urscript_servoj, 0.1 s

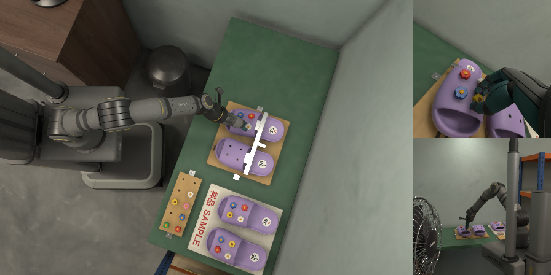R joints 4 45 18 93 -101 31 129, 638 51 81, 26 8 -96, 83 -53 18, 21, tips 12 19 104, 20 49 105, 3 56 105. Torso joints 537. Base. Camera 510 -187 1236, 0 15 -99, 100 0 0
servoj([0.0618, 0.7907, 0.3160, 1.6266, -1.7612, 0.5404, 2.2456])
rq_move(190)
set_thumb([0.012, 0.019, 0.104])
set_index([0.020, 0.049, 0.105])
set_middle([0.003, 0.056, 0.105])
set_torso([0.537])
set_base([0.000, 0.000, 0.0000])

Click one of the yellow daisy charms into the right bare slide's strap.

servoj([0.0890, 0.6984, 0.3290, 1.6910, -1.6817, 0.5434, 2.1918])
rq_move(130)
set_thumb([0.012, 0.012, 0.104])
set_index([0.020, 0.063, 0.105])
set_middle([0.003, 0.064, 0.105])
set_base([0.000, 0.000, 0.0003])
